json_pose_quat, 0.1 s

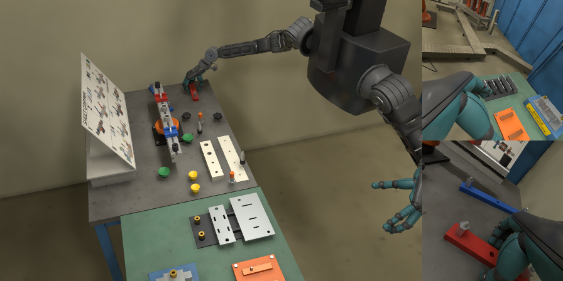R 336 -725 18, 3 -2 -100, 97 -25 3, 48, tips 15 15 124, 23 78 125, 6 78 125, -10 40 66. L 327 543 403, 63 -45 -62, -40 -89 24, 96, tips 15 12 123, 21 -106 124, 4 -106 125, -13 -107 122. Base. Camera 983 964 1202, -30 -69 -65, -91 42 -3
{"right": {"position": [0.336, -0.725, 0.018], "rotation": [0.015, 0.791, 0.611, 0.007], "gripper": 0.048, "thumb": [0.015, 0.015, 0.124], "index": [0.023, 0.078, 0.125], "middle": [0.006, 0.078, 0.125], "ring": [-0.010, 0.040, 0.066]}, "left": {"position": [0.327, 0.543, 0.403], "rotation": [0.194, 0.890, -0.140, 0.387], "gripper": 0.096, "thumb": [0.015, 0.012, 0.123], "index": [0.021, -0.106, 0.124], "middle": [0.004, -0.106, 0.125], "ring": [-0.013, -0.107, 0.122]}, "base": [0.000, 0.000, 0.000]}

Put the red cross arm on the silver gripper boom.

{"right": {"position": [0.336, -0.724, 0.017], "rotation": [0.015, 0.792, 0.611, 0.009], "gripper": 0.044, "thumb": [0.015, 0.021, 0.124], "index": [0.023, 0.072, 0.125], "middle": [0.006, 0.072, 0.125], "ring": [-0.010, 0.040, 0.065]}, "left": {"position": [0.327, 0.542, 0.403]}}
